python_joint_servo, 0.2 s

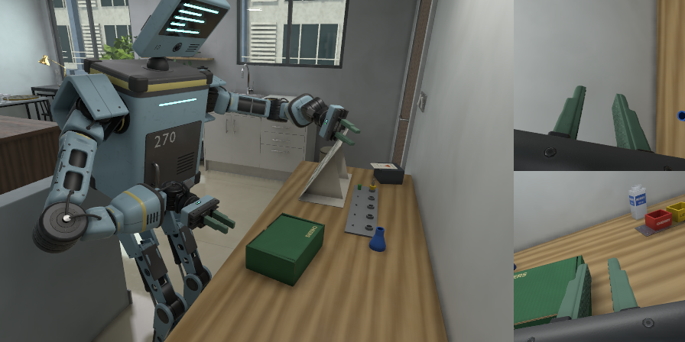R joints 51 45 -87 131 -38 -87 93, 429 -167 162, 98 -2 -18, -3 -100 -3, 21. L joints 80 53 -62 101 51 -30 -54, 641 215 364, 84 -48 -25, -28 1 -96, 32. Torso joints 503. Base. Camera 884 -785 614, -48 81 -35, 86 51 2
right.servo_j([0.891, 0.787, -1.522, 2.295, -0.664, -1.523, 1.615])
right.gripper.move(0.021)
left.servo_j([1.388, 0.930, -1.086, 1.770, 0.889, -0.524, -0.948])
left.gripper.move(0.032)
torso.move(0.503)
base.move(0.000, 0.000, 0.000)

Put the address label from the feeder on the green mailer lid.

right.servo_j([0.892, 0.783, -1.521, 2.292, -0.662, -1.523, 1.613])
left.servo_j([1.388, 0.931, -1.088, 1.766, 0.894, -0.519, -0.953])
base.move(0.000, 0.017, 0.007)
